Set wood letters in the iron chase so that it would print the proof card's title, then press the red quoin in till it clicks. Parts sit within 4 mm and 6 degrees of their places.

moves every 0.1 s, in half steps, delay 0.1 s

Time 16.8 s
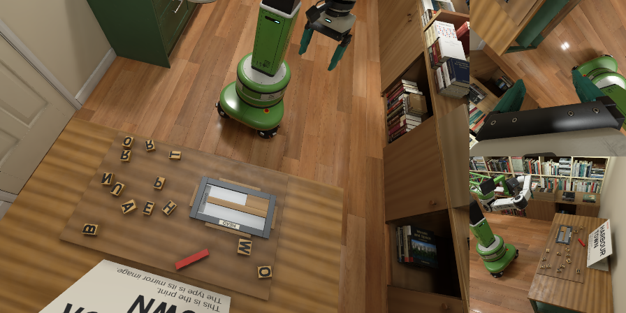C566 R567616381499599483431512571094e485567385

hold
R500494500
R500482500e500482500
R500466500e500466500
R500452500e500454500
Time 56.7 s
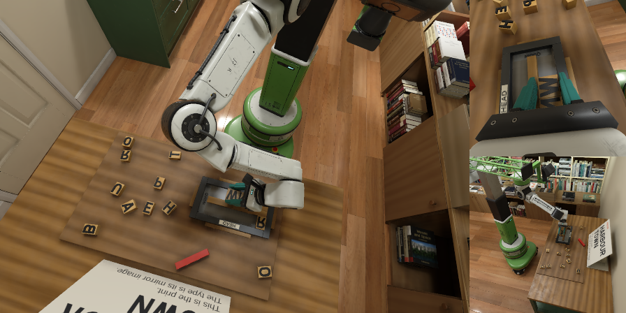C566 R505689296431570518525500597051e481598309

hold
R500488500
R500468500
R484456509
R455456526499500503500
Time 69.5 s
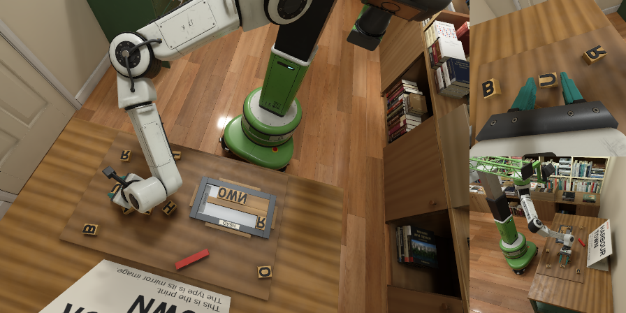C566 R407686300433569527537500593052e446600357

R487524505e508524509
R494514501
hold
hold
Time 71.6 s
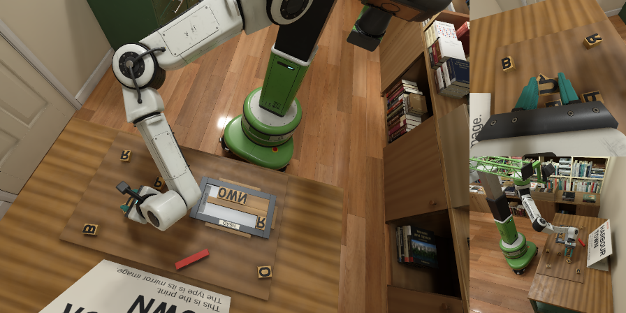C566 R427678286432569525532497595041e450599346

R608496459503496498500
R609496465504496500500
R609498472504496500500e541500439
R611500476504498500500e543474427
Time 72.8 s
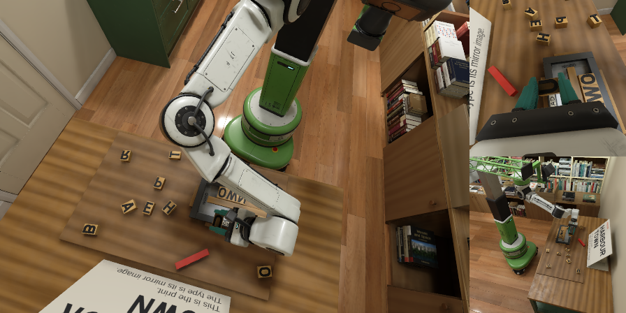C566 R499678273432568526526489596041e486592304

R603512510e580494459
R585516511502500499500e572500468
R558514508502500499500e548510484
R526508506e520510495
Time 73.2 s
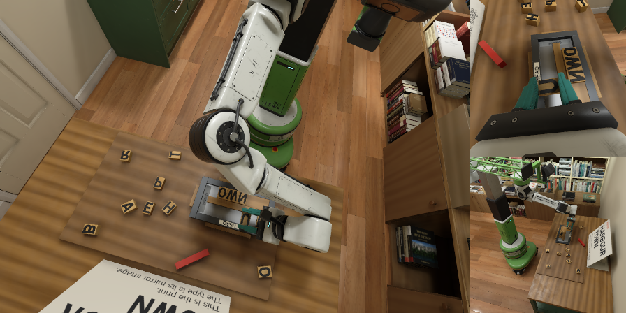C566 R518681275432568527525487596041e498592298

hold
R500500500
hold
R500500500
R500510500
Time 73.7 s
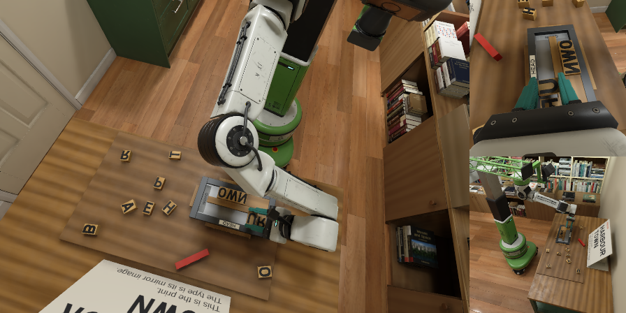C566 R521682275432568527525487596041e501593297

R500522500501500502500
R500522500
R499514498
R500508496
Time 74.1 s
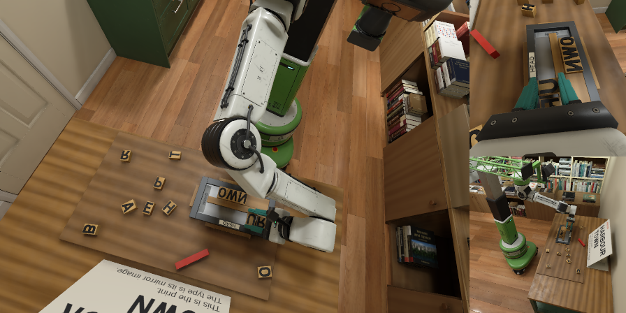C566 R521686275431567528525486596041e503596298

R500506493497500499500
R502506496489500501500
R505508501481500504500
R507512500480500505500
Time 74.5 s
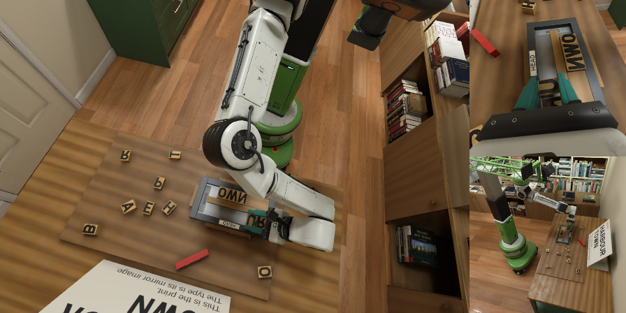C566 R521687275431568523525493596041e503597298

R508512502484500504500
R505508501
R504502502
hold
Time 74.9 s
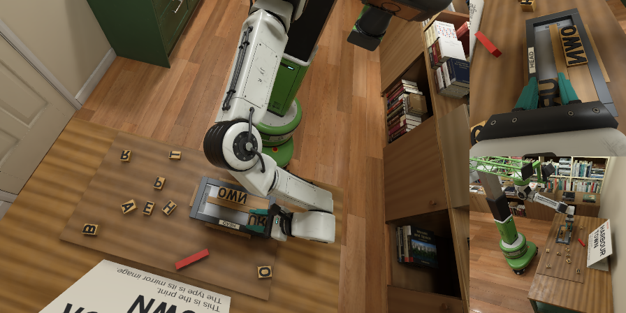C566 R523689275429568519526500597041e503598298

hold
hold
R502500499500500500510
R502500499500500500509
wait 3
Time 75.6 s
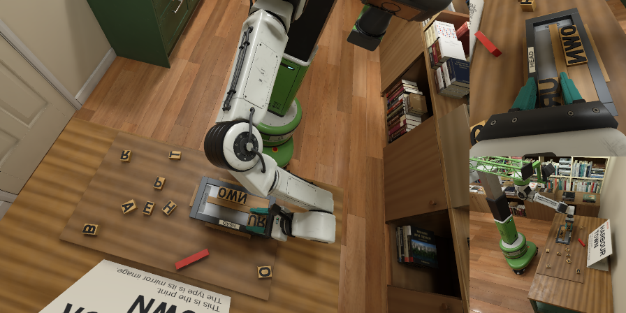C566 R523689275429568519526500597051e504598298

hold
R498488501
R498468501e490472494
R500460500500490500500
R501466495500476500500
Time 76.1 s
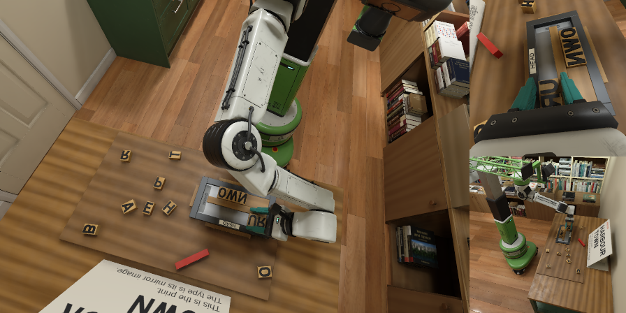C566 R523685275429568518525500597050e502594297

R502478492500466500500
R502486492501462502500
R500490493501460502500
R501492490499460503500
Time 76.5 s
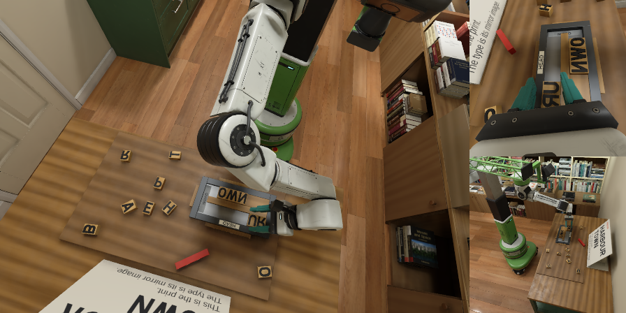C566 R523681273427568500500500600050e501590296

R501492490498460501500e498476497
R504494491500460500500e500474496
R503494489500460500500
R503496489501462502500
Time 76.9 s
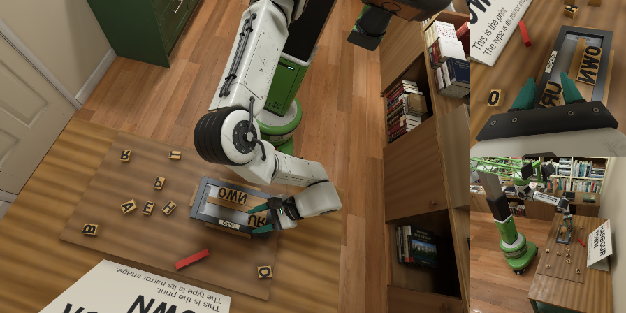C566 R524680271429567479472500596050e500585296

R503494489499462503500
R504496491498460501500e481494506
R506496490500460500500e470504512
R505496488500460500500e460512518
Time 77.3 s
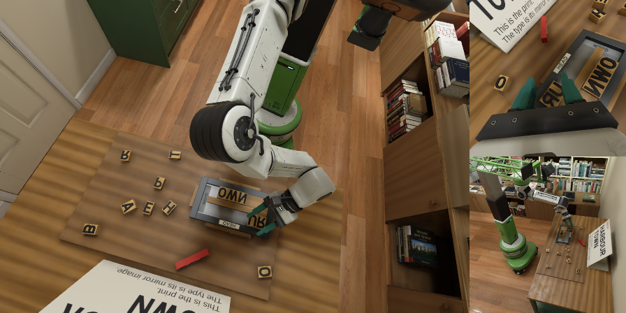C566 R524679269436567462449500586050e498583296

R505496488498460501500e451516523
R503498489498460501500e447520528
R506496487498460501500e446520531
R506496487498460501500e450522533
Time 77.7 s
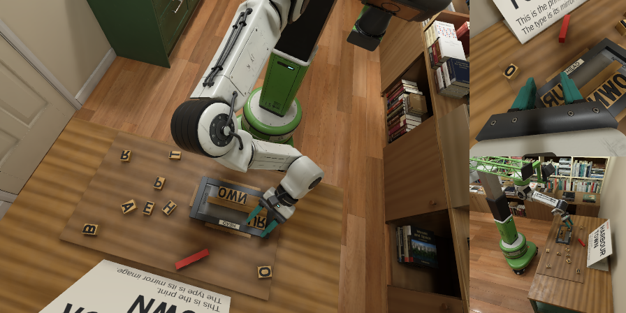C566 R525678266451566443424500565050e486587302

R505498485498460501500e447520537
R506498483498460501500e447518540
R508496482497460499500e447520544
R508496482496460500500e448518546
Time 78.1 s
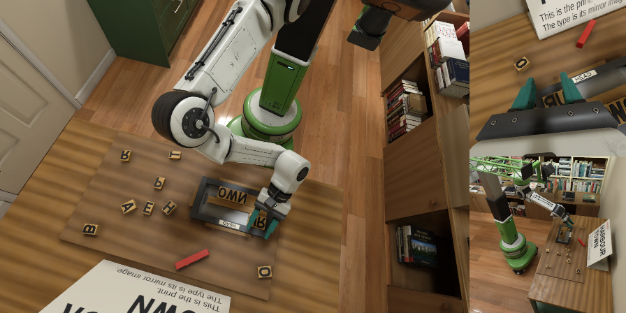C566 R527678263469565431409500541050e475591310

R509498479496460500500e451516547
R510500473496460500500e457518545
R513500463496460500500e460520546
R517502449493462500500e470526540
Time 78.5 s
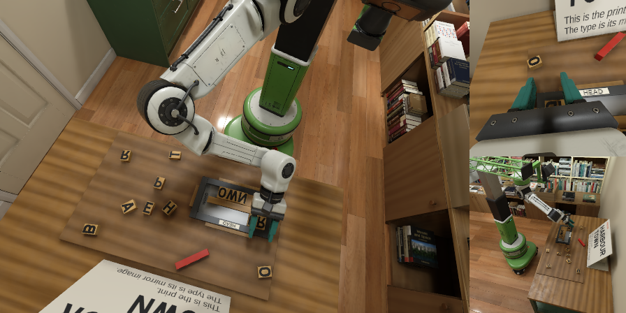C566 R529677258489563423401500514050e466594320

R519510436492468498500e483540535
R520522426492478498500e503564529
R514522439495488499500e511560519
R505514469497496499500e508532509
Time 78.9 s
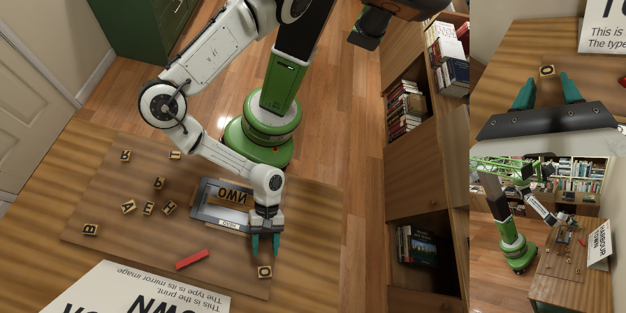C566 R533680245505559419400500494050e466605325

Re502510503
hold
hold
R501512478500500500507e509522504
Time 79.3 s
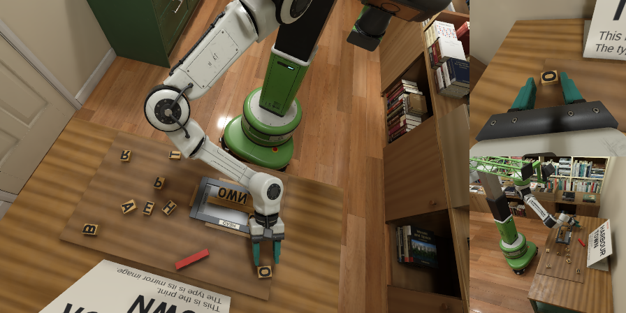C566 R533681242506558419400500493050e466606326

R500524461e519540505
R500530456e525538499
R501528465e524526493
R500526477e519518494
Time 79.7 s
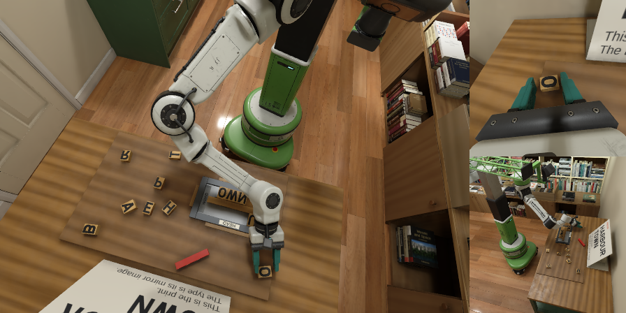C566 R533686235506558419400500493056e470613326

R502522487e514516497
R501512495e509510499
Re503504501
hold
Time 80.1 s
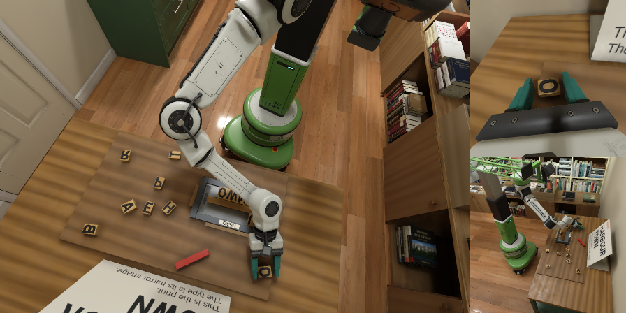C566 R533690233506558419400500493057e472615325

hold
R498500501500500500460
R500500500500500500460
R500500500500500500460
R501498502
R501498502500500500460
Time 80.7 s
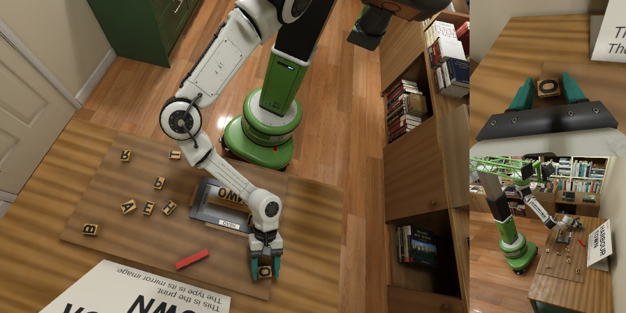C566 R533690233506558419400500493047e472615325

R500498500500500500460
R500500500500500500490
R500500500500500500490
R500486500500500500490
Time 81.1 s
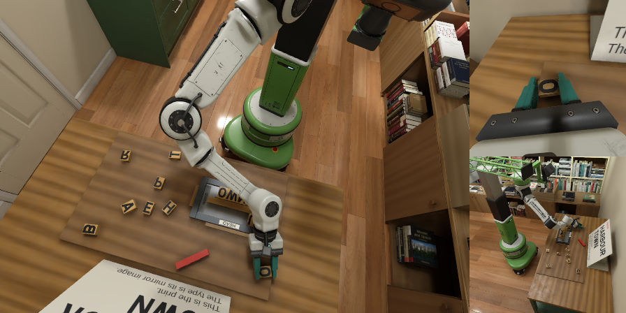C566 R533690233506558419400500492041e472615325

R500464500
R496450509499494498500
R492450523501480497500
R487460537501470497500
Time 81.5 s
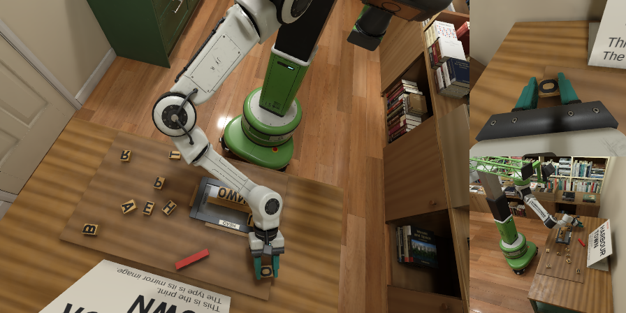C566 R533682235511558419401501487041e467608326

R485472543500464496500
R486484547501460495500
R486490547501458495500
R484492548502458496500
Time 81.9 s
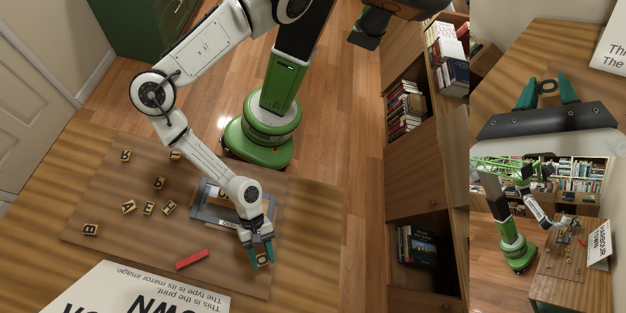C566 R529677244534558426408504461041e456603337

R484496548502460496500
R484496548502460496500
R486500547504460495500
R486500547504460495500
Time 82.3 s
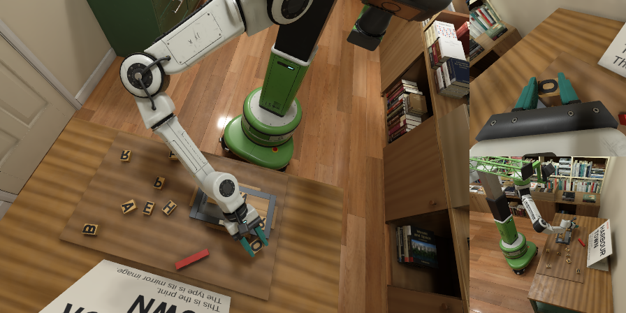C566 R526677254555558439423507437041e450604349

R484502548502458496500
R484502548502458496500
R483504547505460497500
R486506547505460497500
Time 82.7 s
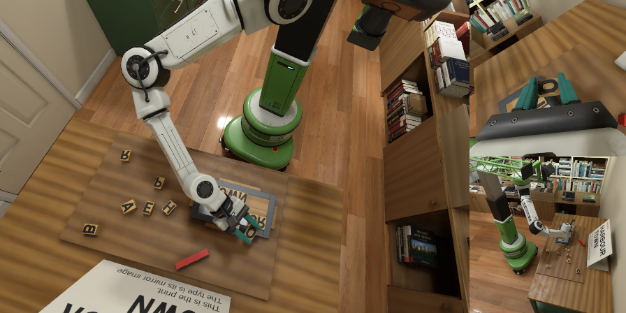C566 R523677264571558459444510418041e449607356

R486508547503460498500
R485514546503462498500
R484522544504464500500
R489520534504472500500
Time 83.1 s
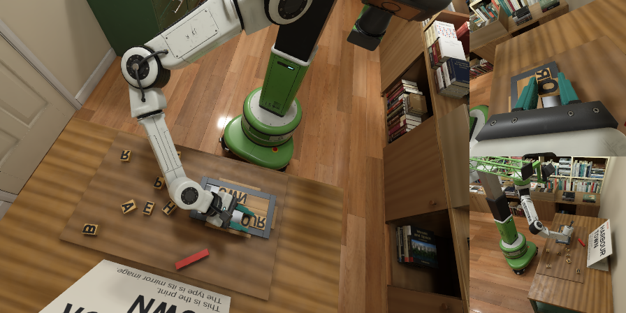C566 R520679272579557479466513407041e449607355

R496510516502484499500
R500502504
R500500500500500500500
hold
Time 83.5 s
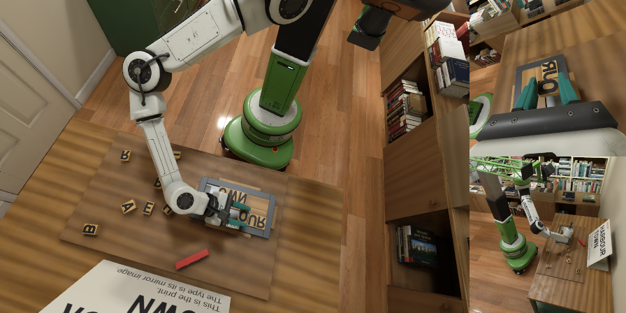C566 R519682276581557487475514404041e450607353

R500502500
R500512500
R500522500
R501522502
R500514500
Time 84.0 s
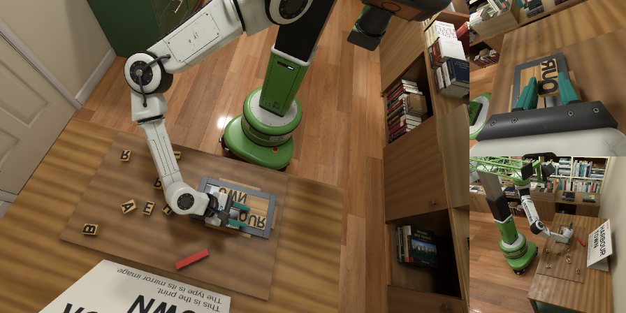C566 R519685276581557487475514404041e452610353

R500508496
R499504491497500499500
R501506495489500501500e500506507
R504508502481502504500
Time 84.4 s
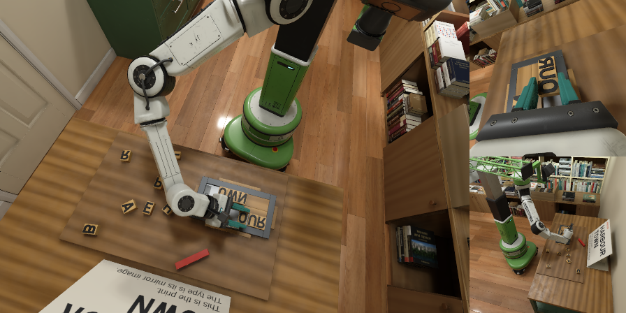C566 R519686275581557487475513404041e452611353

R506510503481502504500
R506510503486500503500
R506508503
R505504501497500502500
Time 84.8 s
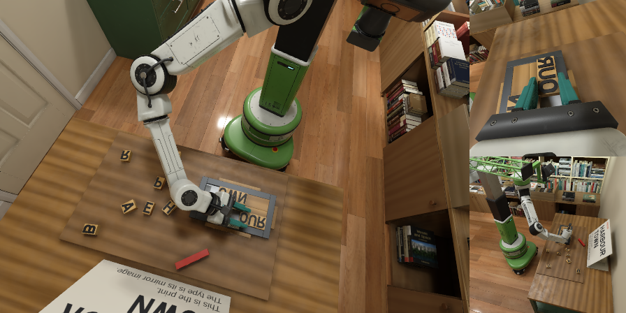C566 R520689275580557479474501403041e452614357

hold
hold
R503500501500500500510
R503500501500500500509
hold
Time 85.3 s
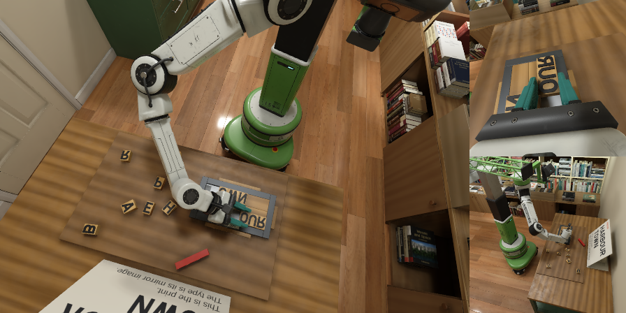C566 R520689275579558479474500403041e452614357

hold
R503498501
R500480500
R495462499
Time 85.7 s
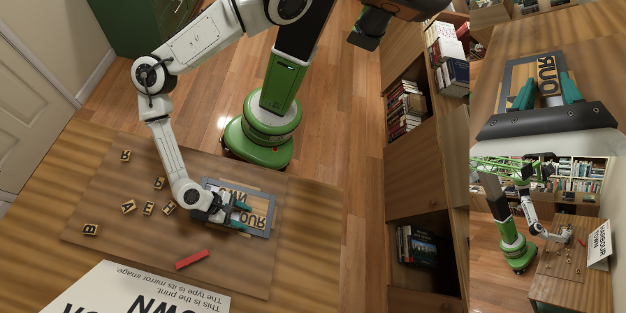C566 R521688276579558479474500403050e452613357

R462456490500510500500
R429464481500518500500
R402474473500526500500
R390482473500528500500
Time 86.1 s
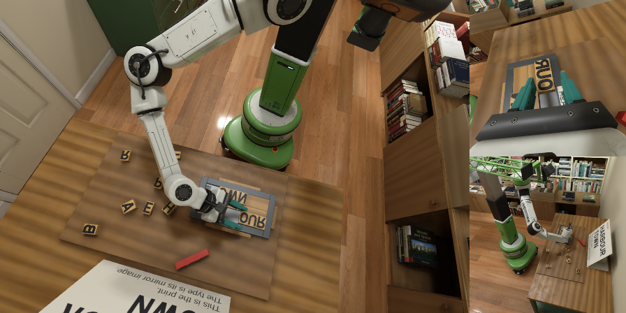C566 R511681273577558472466500406050e448608362

R384486474500530500500e488488532
R383490477500532500500
R384494479501534502500
R382494480501534502500
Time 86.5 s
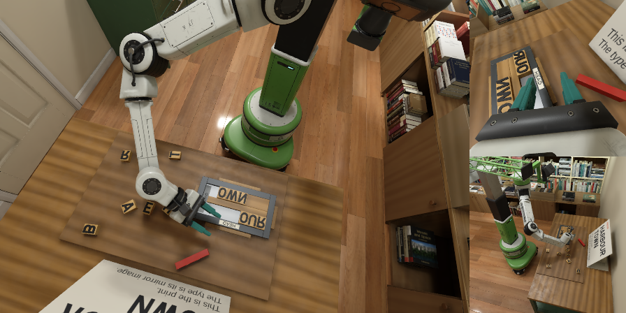C566 R487678268569558456446500416050e446607369

R382494482501534502500
R380496488500536500500
R380498492500538500500
R380498495501538502500
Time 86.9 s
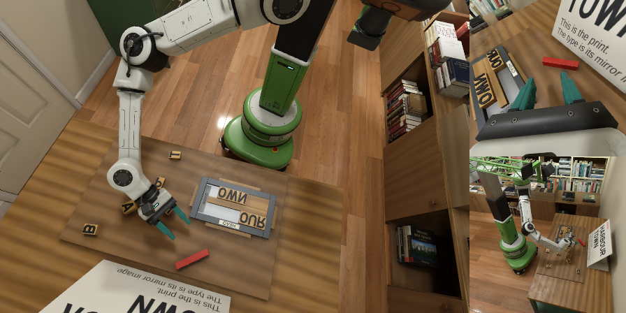C566 R465677265557559443429500429050e445607372

R380498500501538502500e496496516
R378500505501540502500
R380502511501540502500
R385502513501540502500
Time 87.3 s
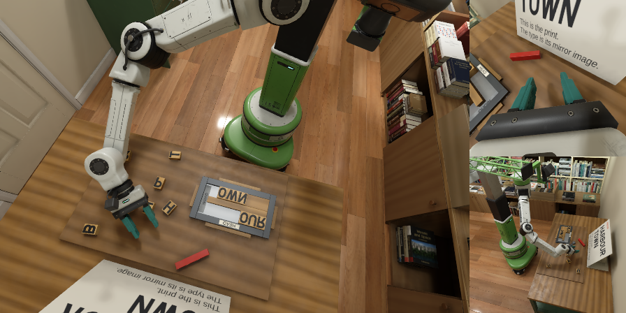C566 R436677265536559428411500455050e445607377

R388502518501540502500
R391504523500542500500
R393506527500542500500
R399508528501540502500
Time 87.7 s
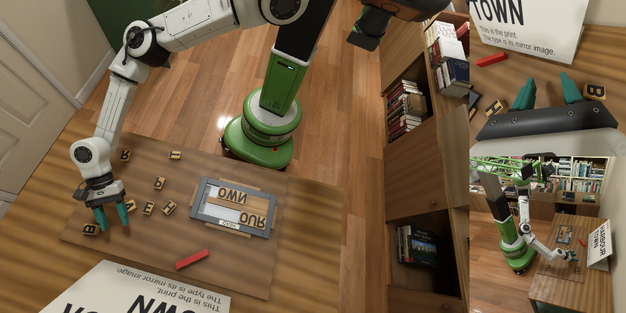C566 R413678269514560421402501483050e446609380

R407514528503538501500
R421518522503532501500
R451514512501520502500
hold
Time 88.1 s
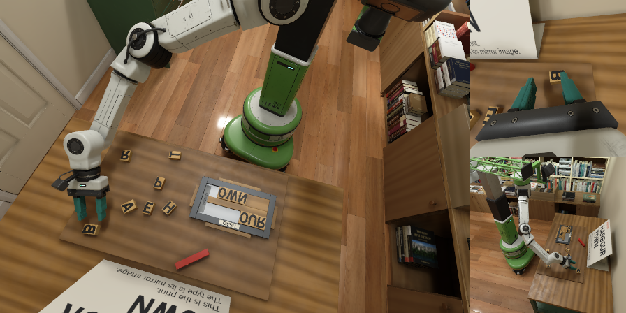C566 R395681274495561421400500507050e447611379

hold
hold
R495512480500500500507
R492524461500502500500
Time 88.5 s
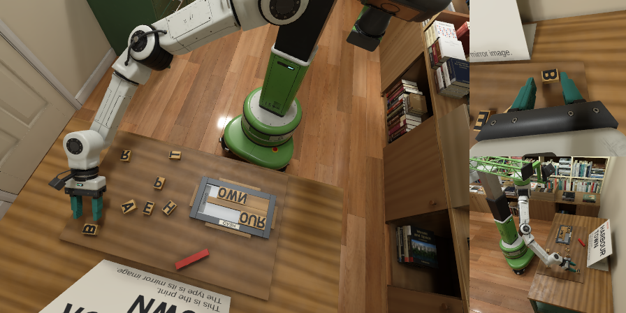C566 R394682274493561421400500509050e447612377

R494530453
R494526462
R496526472
R498524485
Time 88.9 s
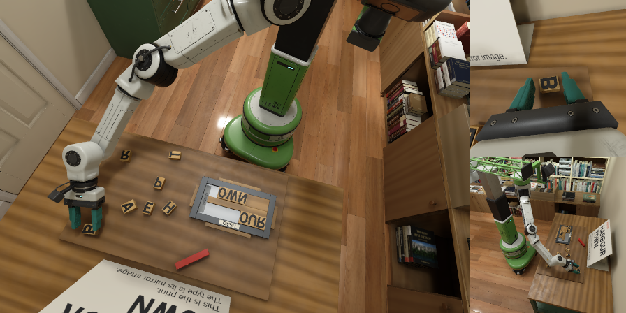C566 R392687265493561421400500509057e453618363

R500514496
hold
hold
hold
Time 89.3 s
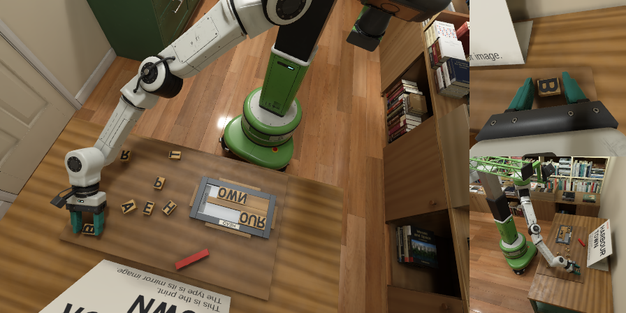C566 R392690264492561421400500510057e454619361

R500498500500500500460
R500498500500500500460
R500498500500500500460
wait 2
R500500500500500500460
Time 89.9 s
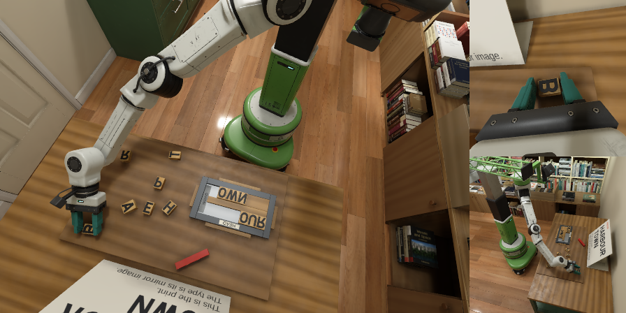C566 R392690264492561421400500510042e454619361

R500500500500500500460
R500500500500500500490
R500488500500500500490
R500464500500500500490
R509452495500506500500
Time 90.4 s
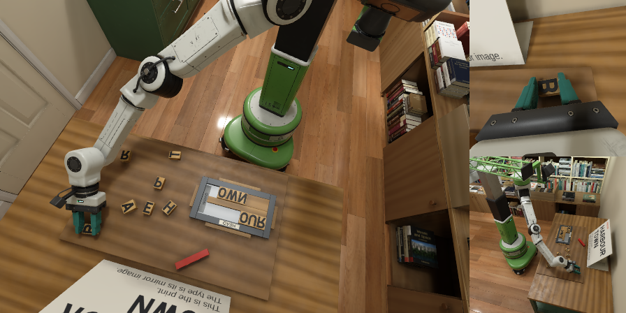C566 R392688264493561421400500510041e452617363

R528456489501518502500
R547466482499528503500
R561472481499534503500
R568480482499536503500
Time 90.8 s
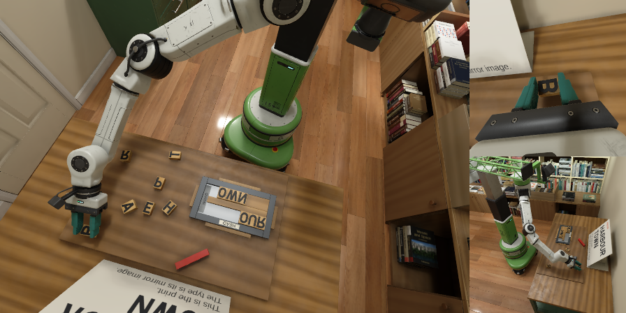C566 R399680261480561423403499524041e445607374

R571488483499538503500e477422472
R571492487501538502500e487438457
R572494493502540503500e497470455
R574496497502540503500e507506468
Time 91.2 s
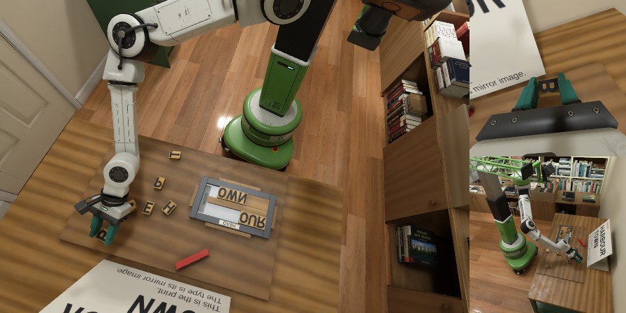C566 R413677258460560431413498549041e442595367

R579496496504540502500e517538469
R582496499504540502500e522544462
R584498502504540502500e527542450
R585498504504540502500
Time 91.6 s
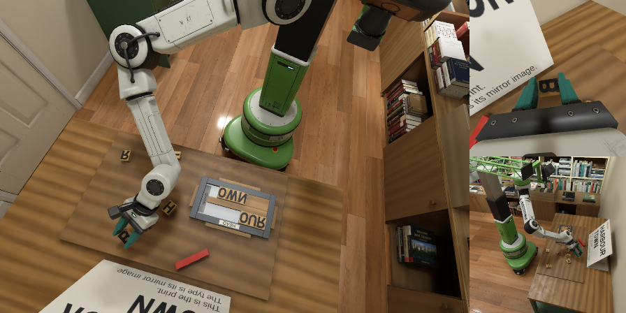C566 R428677258443561444428495569041e444600363

R587498508504540502500
R589500511504540502500
R591502515504540502500
R596502519504540502500
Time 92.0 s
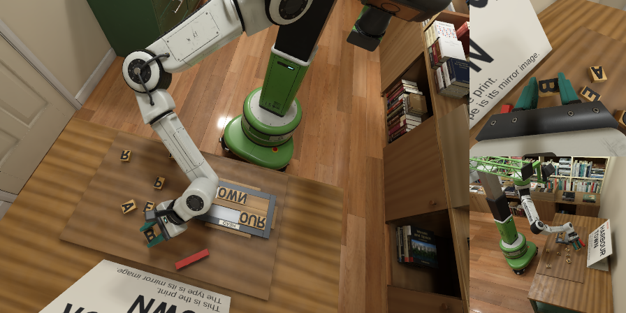C566 R448677260428561467453493588041e454611348

R600502521504540502500e563546436
R594504522503536501500e562538439
R578504520503530501500
R566504518503526501500
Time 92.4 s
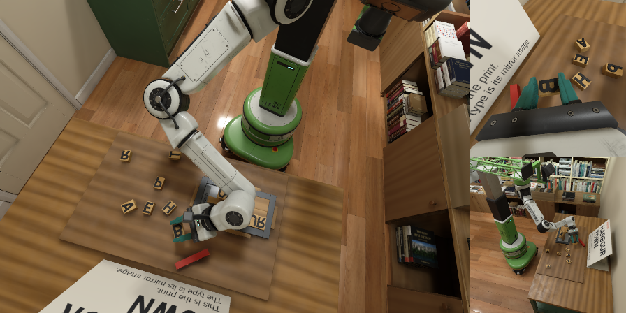C566 R467677265421561487477490597041e466619337

R563504517502524499500e532482440
R575506522502528499500e526418400
R588502528503532501500e544400383
R601504536504536500500e566426398
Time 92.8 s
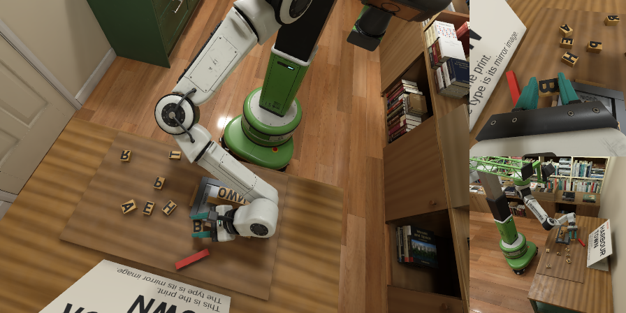C566 R482678269420560503496489599041e474609320

R606508541503538498500e577452417
R595514538503536498500e572476440
R581518532503528498500e563488457
R551514521502518499500e541492474
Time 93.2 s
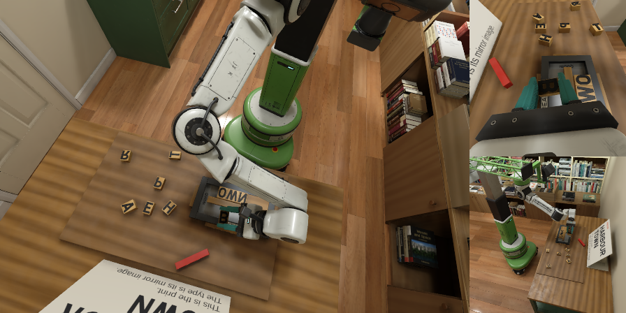C566 R502680277423560524520487597041e488603306

Re518494487
hold
R500500500501502497500
hold
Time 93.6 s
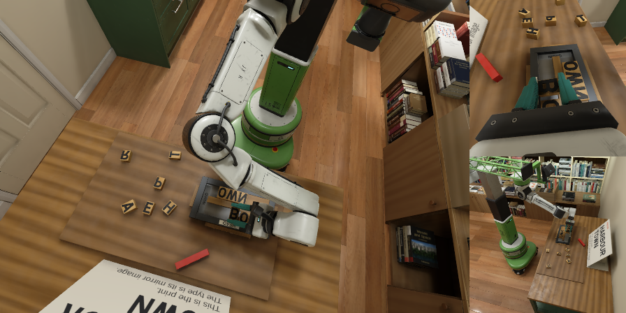C566 R507682279425560528525486596041e490602305

hold
R499512503e504502500
R498522501e511500496
R498522501e514496492
